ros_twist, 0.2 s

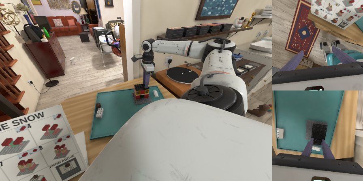R 332 -591 118, 1 0 -100, 66 -75 0, 37. L 267 261 382, 0 0 -100, 0 -100 0, 128. Base. Head -60 40. Camera 111 -71 533, 38 -66 -64, -87 -50 0

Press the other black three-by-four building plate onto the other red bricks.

right_twist: {linear: {x: 0.000, y: 0.000, z: -0.045}, angular: {x: 0.00, y: 0.00, z: 0.00}}
right_gripper: {position: 0.037}
left_twist: {linear: {x: 0.000, y: 0.000, z: 0.000}, angular: {x: 0.00, y: 0.00, z: 0.00}}
left_gripper: {position: 0.128}
cmd_vel: {linear: {x: 0.000, y: 0.000}, angular: {z: 0.00}}
head: {pan: 0.00, tilt: 0.00}
